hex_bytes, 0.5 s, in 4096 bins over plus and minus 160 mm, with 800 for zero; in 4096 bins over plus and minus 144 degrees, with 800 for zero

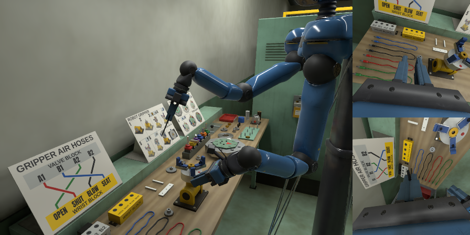R -39 301 996, -40 91 -14, 92 38 -10, 4. L 62 481 774, -74 57 35, 43 0 90, 20. Base. Camera 1542, -1 29 96, 100 3 0

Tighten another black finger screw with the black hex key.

7B274E65A800800800FFF9828046F2800800800CA6800800800
